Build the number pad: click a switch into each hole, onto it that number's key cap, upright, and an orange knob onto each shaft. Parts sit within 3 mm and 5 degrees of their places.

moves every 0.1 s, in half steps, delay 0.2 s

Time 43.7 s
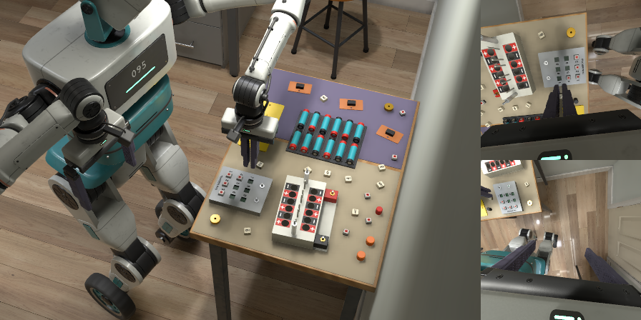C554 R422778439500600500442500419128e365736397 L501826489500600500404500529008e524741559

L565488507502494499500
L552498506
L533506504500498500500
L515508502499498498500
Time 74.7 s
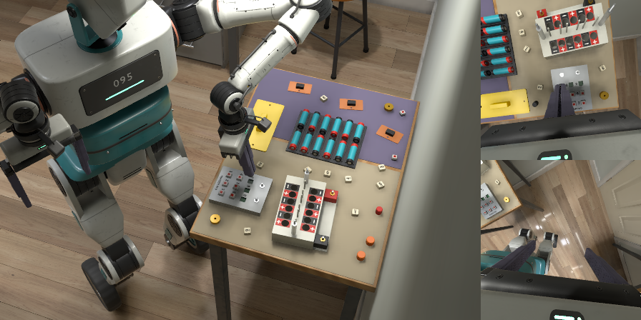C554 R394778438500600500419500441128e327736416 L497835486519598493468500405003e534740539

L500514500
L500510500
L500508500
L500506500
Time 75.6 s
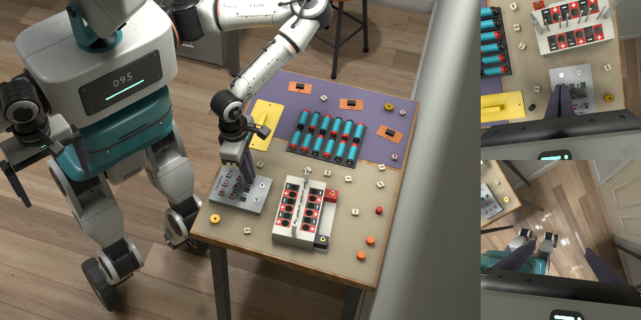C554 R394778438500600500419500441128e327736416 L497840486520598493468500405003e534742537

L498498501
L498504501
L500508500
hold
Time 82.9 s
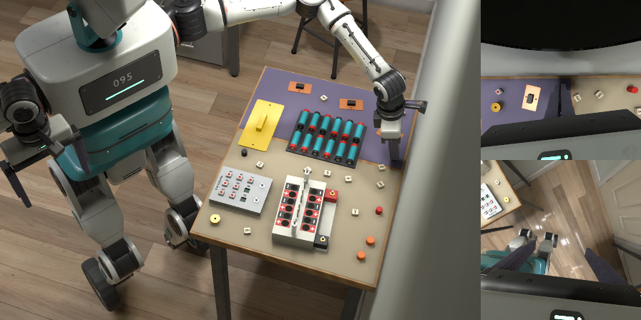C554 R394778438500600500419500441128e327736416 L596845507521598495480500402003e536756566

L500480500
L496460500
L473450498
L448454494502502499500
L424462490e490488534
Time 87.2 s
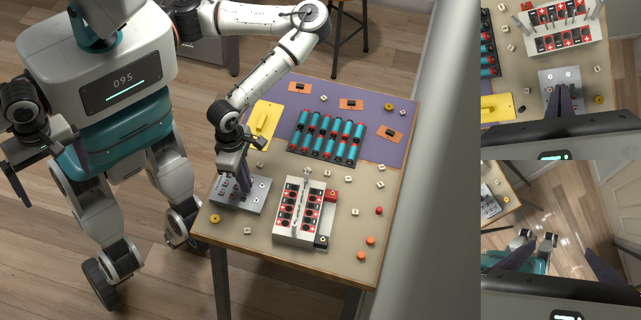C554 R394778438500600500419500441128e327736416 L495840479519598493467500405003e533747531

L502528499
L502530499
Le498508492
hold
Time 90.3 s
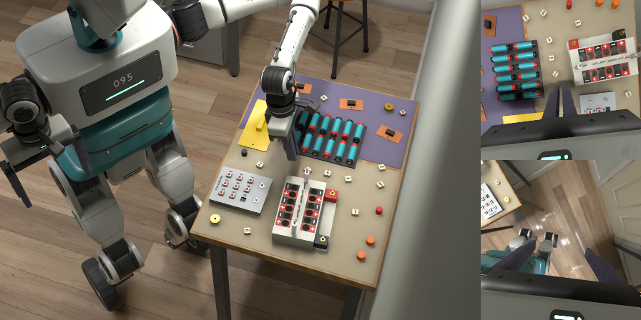C554 R394778438500600500419500441128e327736416 L530831500519598494473499404008e533753577

L590500553501482497500
L590500556501482497500
L589502554501482497500
L590502553501482497500
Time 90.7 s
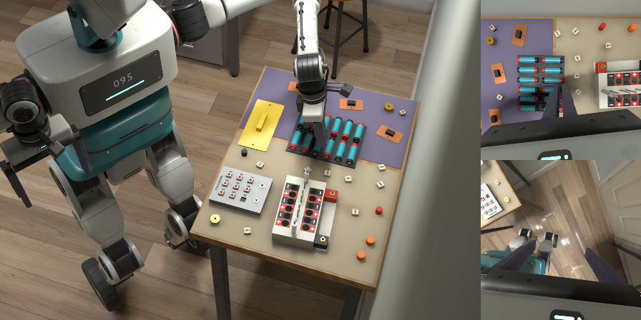C554 R394778438500600500419500441128e327736416 L550831512520598497486500401008e528759589

L590502553501482497500
L590504553501482497500
L589506554501482497500
L589506554500484500500
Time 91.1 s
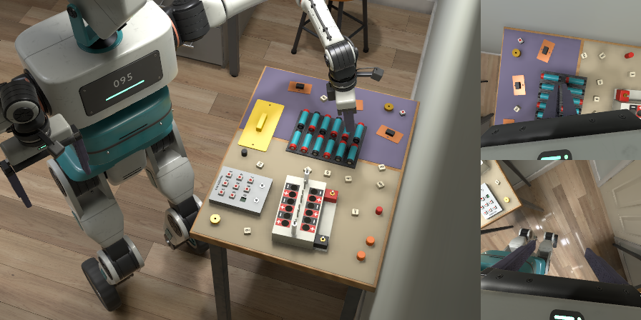C554 R394778438500600500419500441128e327736416 L570832524521598500500500400008e526761593

L588504552
L589506551501498497500
L590510553
L587510550
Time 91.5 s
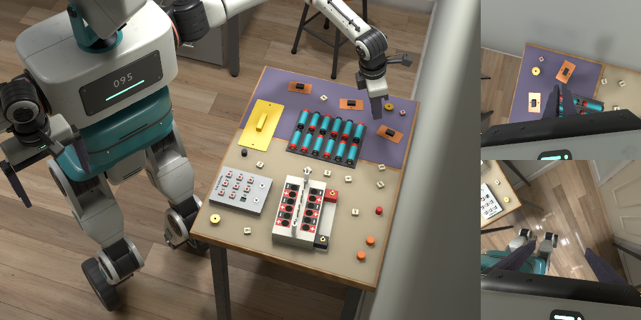C554 R394778438500600500419500441128e327736416 L590833536521598501507500400008e526760592

L573510543e513488471
L556510531e513488471
L537508519e509494480
L521504511e505500490
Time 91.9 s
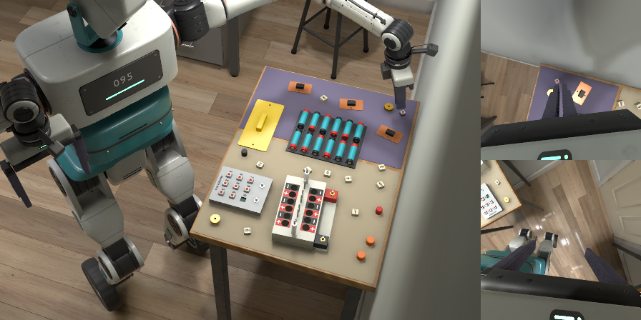C554 R394778438500600500419500441128e327736416 L606836546521598501507500400008e530758586

Le502500496
hold
hold
L496524500
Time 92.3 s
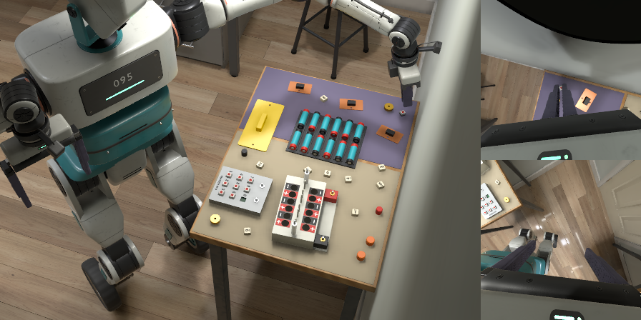C554 R394778438500600500419500441128e327736416 L609836547522598501507500400008e530758584

L491546501500502500500
L493544500
L497528499
L499514498
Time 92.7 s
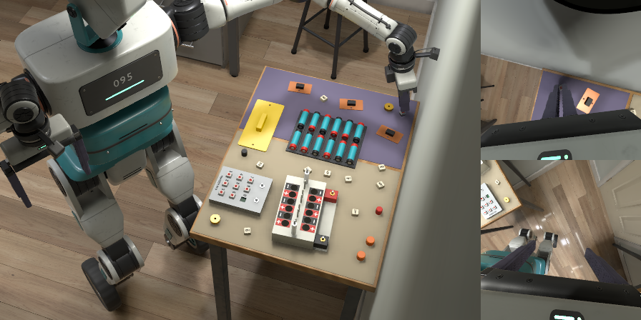C554 R394778438500600500419500441128e327736416 L607843547522598501506500400008e530759584

L500506500
L500504500
L500502500
hold
hold
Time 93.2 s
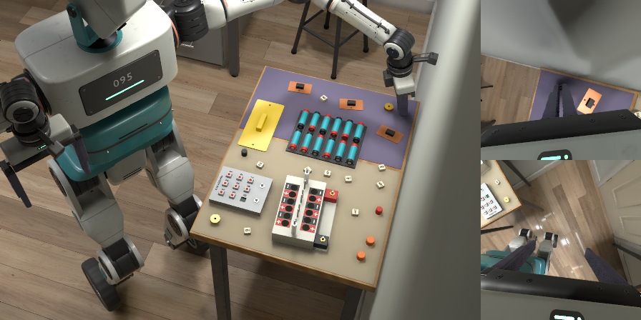C554 R394778438500600500419500441128e327736416 L607845547522598501506500400008e530759584

L500502500500500500492
hold
hold
hold
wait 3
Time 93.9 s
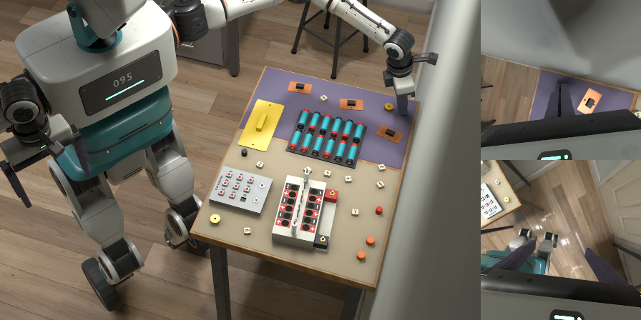C554 R394778438500600500419500441128e327736416 L607845547522598501506500400003e530759584

hold
L500480500
L496458498
L476448484
L454452470
L433462454
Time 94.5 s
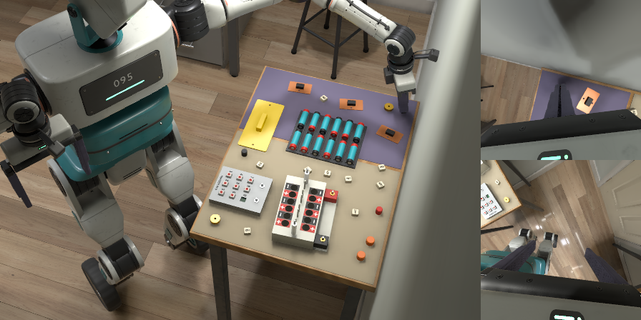C554 R394778438500600500419500441128e327736416 L606839547522598501506500400003e529759587

L417472445
L411478442
L408484441
L407488439
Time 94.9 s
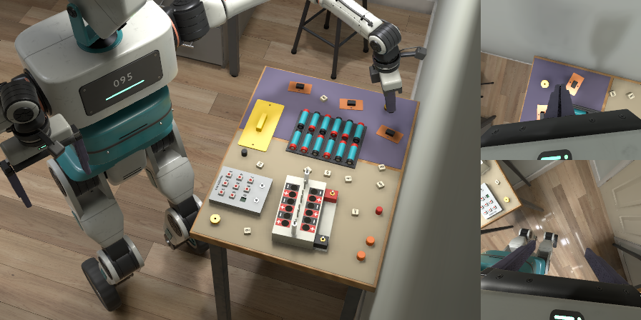C554 R394778438500600500419500441128e327736416 L591831536523597501506500400003e526760592

L407490439
L407492439
L407494439
L407494439499504503500
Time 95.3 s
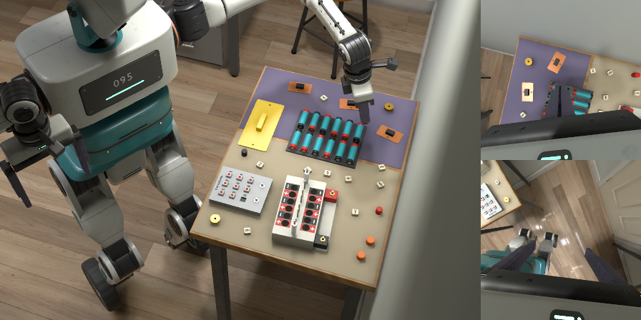C554 R394778438500600500419500441128e327736416 L570828523523597502506500400003e527760591

L407496439499510503500e515480463
L407496439499512503500
L407496439499514503500
L407500439499516503500
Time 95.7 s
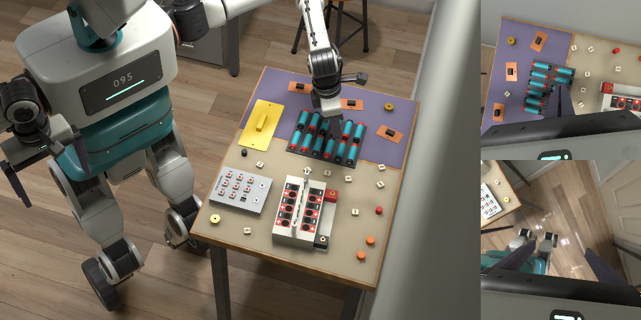C554 R394778438500600500419500441128e327736415 L550827509522597500502500400003e531756583

L407500439499516503500
L407500439499516503500e517472420
L407502439501516502500
L408502441500516500500
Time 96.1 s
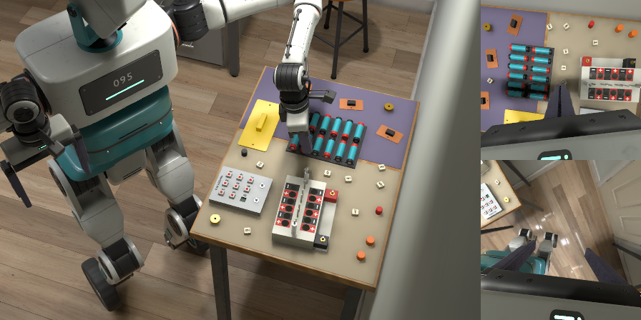C554 R394778438500600500419500441128e327736415 L529827496521598498490500400003e535751567

L409504438498518501500
L409506438499518503500e493482396
L411508442499516503500e485482397
L424510452499512503500
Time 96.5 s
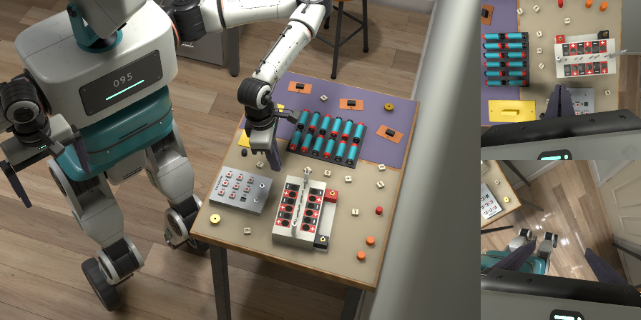C554 R394778438500600500419500441128e327736415 L509827482521598496477501403003e536746543

L441510461499510503500
L464508475
L481504488498504501500
L492502495
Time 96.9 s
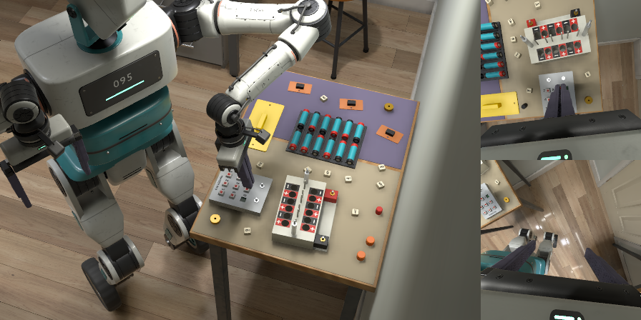C554 R394778438500600500419500441128e327736416 L494829472519598494469501405003e532746527

hold
hold
L500500500
hold
L500510500
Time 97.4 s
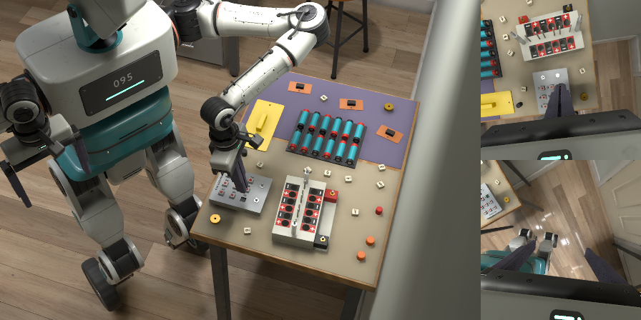C554 R394778438500600500419500441128e327736416 L492830471519598493468500405003e532746527

L501530502
L501538502
L500534500
L500526500
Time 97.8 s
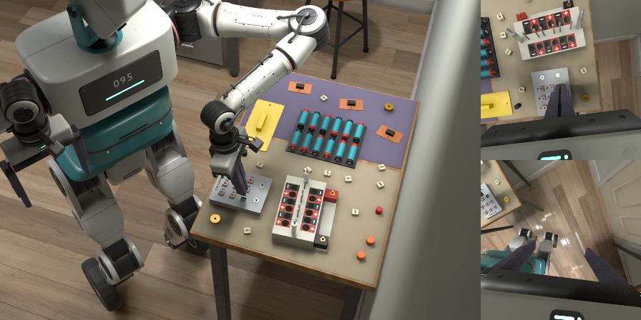C554 R394778438500600500419500441128e327736416 L492835472519598493468500405003e532749526

L500518500
L500512500
L500510500
L500508500
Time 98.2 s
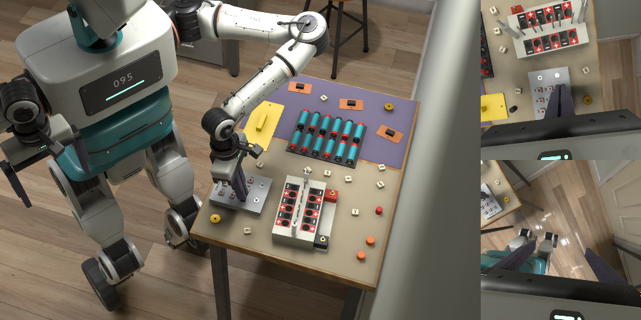C554 R394778438500600500419500441128e327736416 L492839472519598493468500405003e532751525

hold
hold
hold
L500506500
L500514500
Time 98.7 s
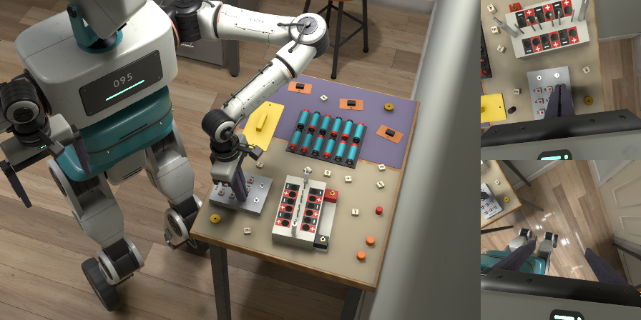C554 R394778438500600500419500441128e327736416 L492840472519598493468500405003e532752525

L500522500e498504492
L500530500
hold
L500530500
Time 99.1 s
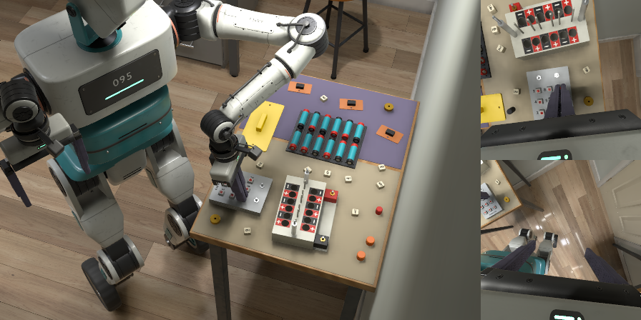C554 R394778438500600500419500441128e327736416 L492841472520598493468500405003e532751524

hold
hold
L500520500
L500510500
L500504500
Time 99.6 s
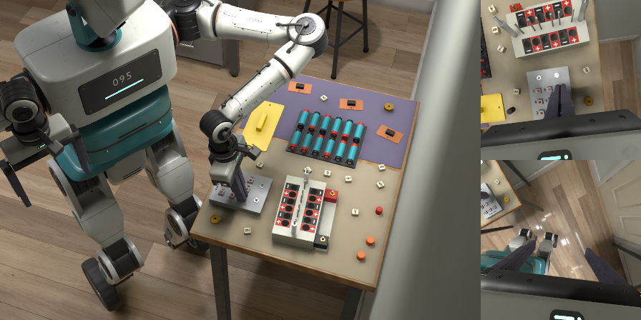C554 R394778438500600500419500441128e327736416 L492841472521598493468500405003e532751524

L500498500
hold
hold
L500498500500500500510
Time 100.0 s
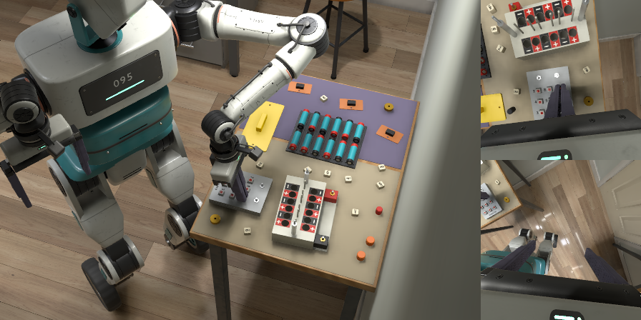C554 R394778438500600500419500441128e327736416 L492841472519598493468500405003e532752524

L500498500500500500506
hold
hold
L500500500
hold
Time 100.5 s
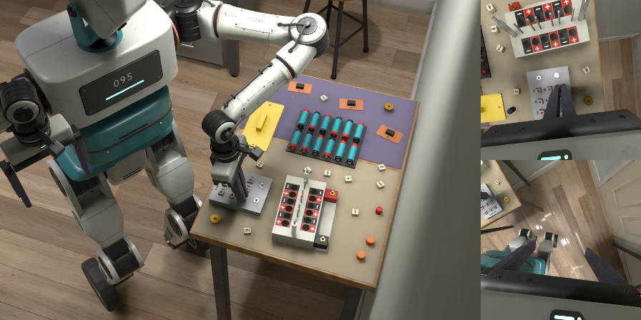C554 R394778438500600500419500441128e327736416 L492841472519598493468500405013e532751525

hold
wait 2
L500480500
L503456501
L513438502
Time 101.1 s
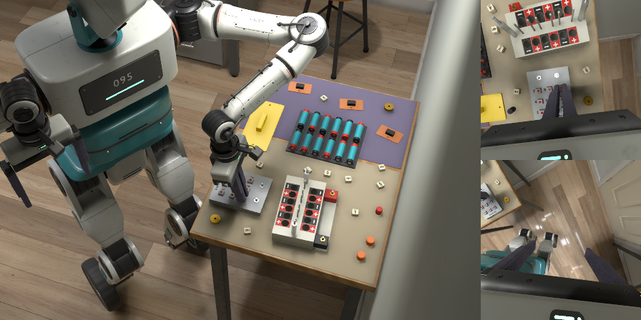C554 R394778438500600500419500441128e327736416 L492839472519598493468500405008e532751525

L529430506500500500519
L556434508
L579446511e510476571
L593460511e509490569
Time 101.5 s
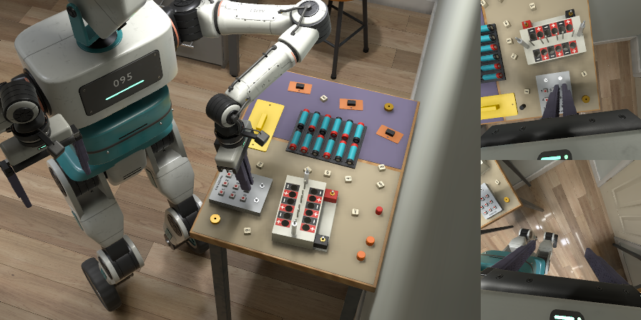C554 R394778438500600500419500441128e327736416 L499825473519598493467499405022e534745534

L599470513e509502569
L603480515
L603488515501498497500
L602496513501488497500
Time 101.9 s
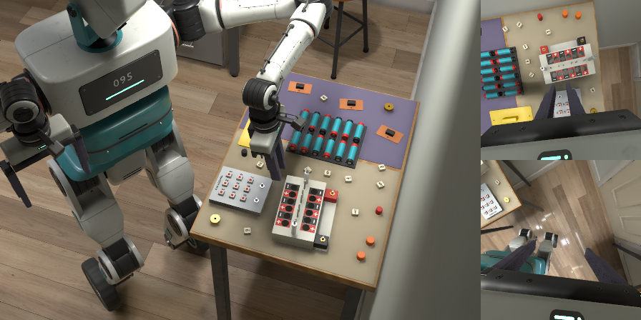C554 R394778438500600500419500441128e327736416 L520817476518598493467499405027e536744550

L599502513501478497500
L597506514501470497500
L595510515501466497500
L593514514499464498500e501504497
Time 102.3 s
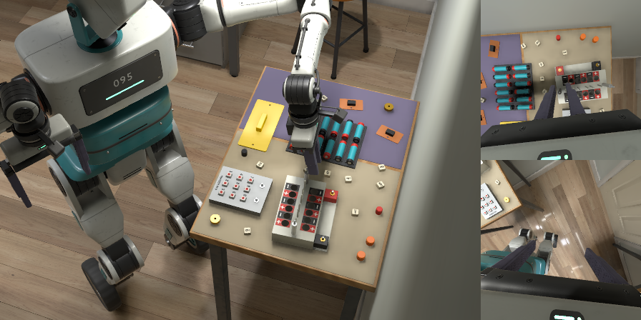C554 R394778438500600500419500441128e327736416 L543817479520598496482500402027e536747556

L592520512499464498500e500502493
L589524512501464497500e501504483
L586532511501464497500
L583540510499466498500
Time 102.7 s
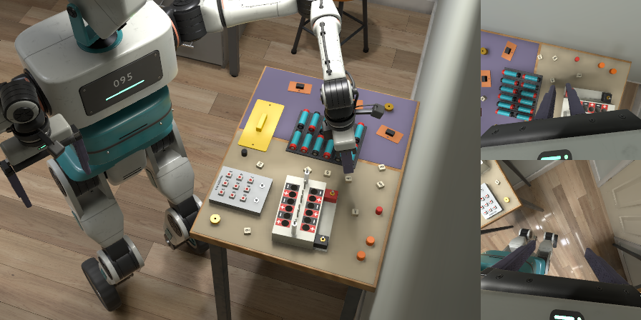C554 R394778438500600500419500441128e327736416 L563822482520598502510501400027e537748554

L579548511499466498500
L562548507501470497500
L542542503501478497500
L523528500498486497500
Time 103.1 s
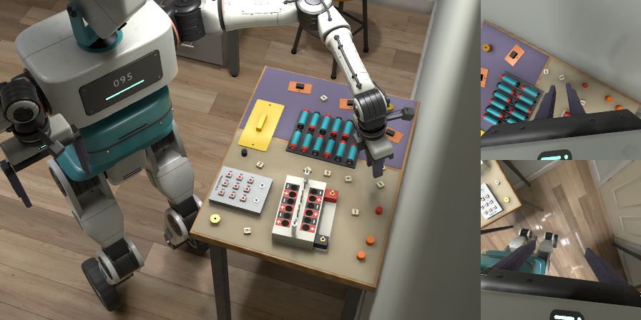C554 R394778438500600500419500441128e327736416 L580831484519598508535501406027e537753547

L512516500499492498500
L504506500
L500502500
hold
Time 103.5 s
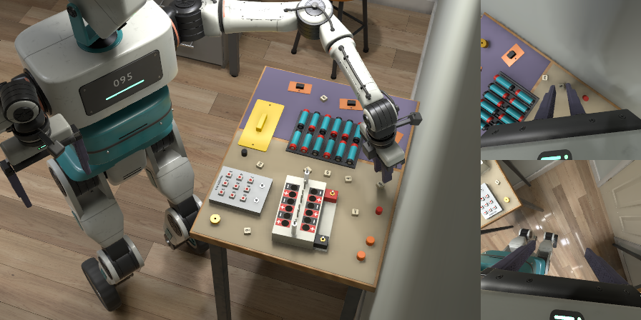C554 R394778438500600500419500441128e327736416 L583836485519598509541500409027e537755544

hold
L500530500499502498500
L499558498
L498556501500502500500
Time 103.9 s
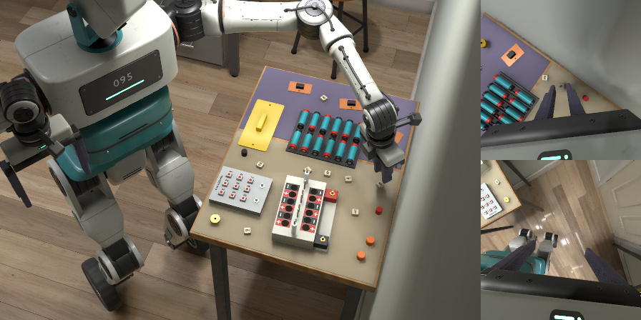C554 R394778438500600500419500441128e327736416 L583838485520598509541500409027e537756545

L499534498
L500518500e499500494
L500508500
hold
